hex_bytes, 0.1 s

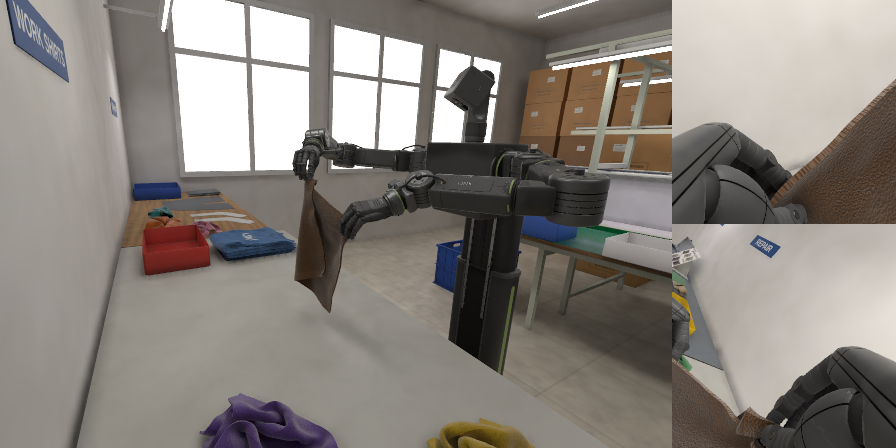R -74 97 928, -7 88 -48, -14 -48 -86, 0, tips 15 37 103, 17 49 106, 3 46 105, -10 41 103, -24 43 92. L 32 206 769, -51 82 27, 80 33 50, 1, tips 14 -35 103, 18 -48 105, 4 -49 105, -10 -44 102, -23 -45 92. Base. Camera 514, 1 24 97, 100 -3 0

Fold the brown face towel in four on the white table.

7DF7D78118137C7865FFF8008008008008008008008008008008008008008008008177CD7BD81478883CFFF800800800800800800800800800800800800800800800800800800
